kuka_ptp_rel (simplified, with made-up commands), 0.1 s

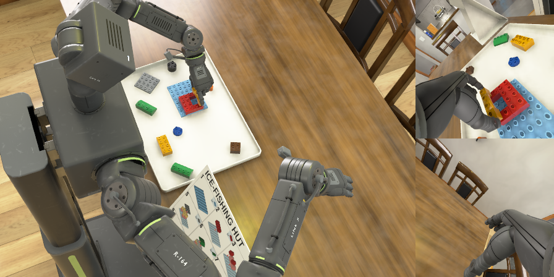R joints 123 74 -112 121 75 -69 50, 490 -296 1196, 0 0 -100, 100 0 0, 81, tips 13 -10 103, 18 89 104, 3 90 105, -11 90 102, -24 88 86. L joints 37 59 -72 83 110 -48 -88, 409 274 816, 0 0 -100, -5 100 0, 39, tips 13 -5 105, 13 -76 106, 5 -37 53, -9 -35 47, -18 -35 43. Torso joints 835. Base. Camera 21 -676 2377, 20 44 -88, 93 -36 3

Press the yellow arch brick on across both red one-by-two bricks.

L: PTP_REL {A1 -0.06, A2 -0.13, A3 -0.04, A4 -0.03, A5 -0.09, A6 0.12, A7 0.05}
L: GRIP(23.9)
